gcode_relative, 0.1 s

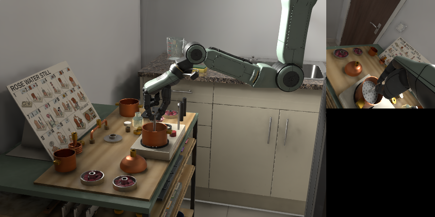R 522 168 1010, 7 3 -100, 94 33 7, 0, tips 20 46 148, 22 68 150, 8 54 76, -14 52 68. Base. Camera 173 1445 1504, 23 -91 -33, -97 -24 1

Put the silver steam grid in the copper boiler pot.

G91 G1 X0.0 Y0.0 Z0.0 A0.0 B0.0 C0.0 S0.2
